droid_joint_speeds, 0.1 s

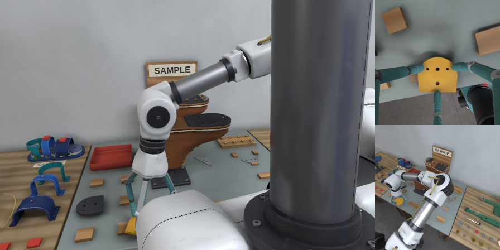R joints 125 21 -114 113 -73 60 50, 426 64 31, 1 16 -99, -83 -55 -10, 59, tips 0 -35 199, 32 18 199, -32 18 200. Torso joints 211. Base. Camera -55 122 485, 87 -32 -38, -34 -94 0

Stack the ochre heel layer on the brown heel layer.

[0.08, 0.11, 0.18, -0.13, 0.22, 0.29, -0.65, 0.75, 0.000, 0.000, 0.000, 0.000, 0.000, 0.000, 0.000, 0.000, 0.000, 0.000, 0.000, 0.000, 0.00]
